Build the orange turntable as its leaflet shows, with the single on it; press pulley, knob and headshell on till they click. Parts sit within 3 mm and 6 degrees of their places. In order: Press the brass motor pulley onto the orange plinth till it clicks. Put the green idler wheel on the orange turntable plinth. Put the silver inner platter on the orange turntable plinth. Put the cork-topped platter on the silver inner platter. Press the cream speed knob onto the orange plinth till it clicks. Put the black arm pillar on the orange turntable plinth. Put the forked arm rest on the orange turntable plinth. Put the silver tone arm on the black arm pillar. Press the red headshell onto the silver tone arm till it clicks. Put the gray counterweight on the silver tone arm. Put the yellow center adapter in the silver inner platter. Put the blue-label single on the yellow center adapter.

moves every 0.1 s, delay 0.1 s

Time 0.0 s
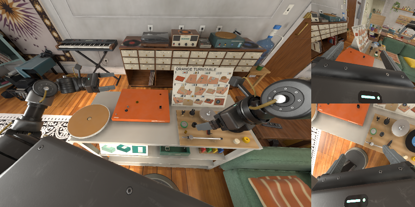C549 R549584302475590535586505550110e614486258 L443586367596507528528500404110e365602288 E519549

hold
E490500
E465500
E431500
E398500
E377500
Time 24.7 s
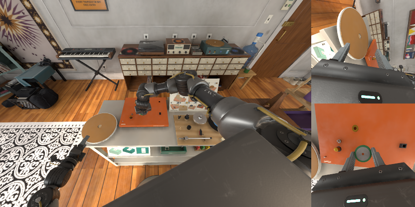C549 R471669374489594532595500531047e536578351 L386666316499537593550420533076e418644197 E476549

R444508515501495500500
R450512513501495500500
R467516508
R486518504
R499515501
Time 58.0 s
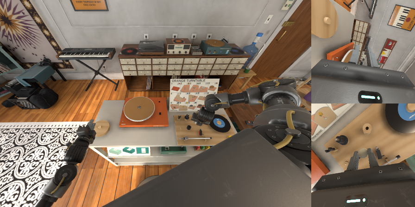C549 R574672355512594533594500465027e621572328 L397647339487525596496403525022e386632211 E476549

R439495505500489500500e451511533
R438495502500488500500
R437496497500488500500
R438497493499488500500e441504527
R439496489500487500500e435493528
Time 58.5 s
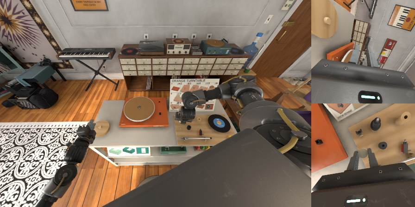C549 R544670356505594534599500484027e598579343 L397647339487525596496403525022e386632211 E476549

R440496488500486500500e432487525
R439497487500486500500e433488520
R439497490499486500500e437492512
R439497495500485500500 L500499500
R439498501500485500500
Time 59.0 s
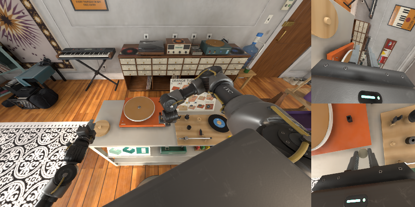C549 R514669351497594534600500508027e566574354 L397646339487525596496403525022e386632211 E476549

R438498506500486500500
R438498508500487500500
R439498509500487500500
R439499509500486501500
R439500509500486501500
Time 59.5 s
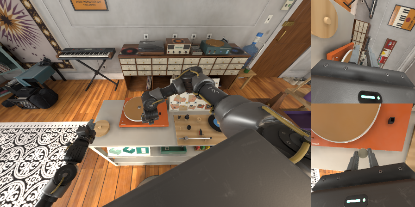C549 R481668354489594532594499533027e539575352 L397646339487525596496403525022e386632211 E476549

R439502509500486501500
R438503509500487501500
R439504509500487501500
R439505509500486501500
R441507509501486500500
